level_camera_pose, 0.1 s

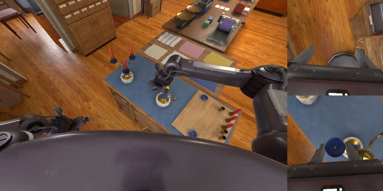R 74 578 386, -12 93 36, 95 0 32, 53. L -376 621 144, -16 95 26, 86 0 51, 110. Base. Camera 1543, 0 88 48, 100 0 0
R519645347488593536595500532053 L406655286484595526586500551110 B500500500

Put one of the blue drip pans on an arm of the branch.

R519645347488593536595500532069 L406655286484595526586501551110
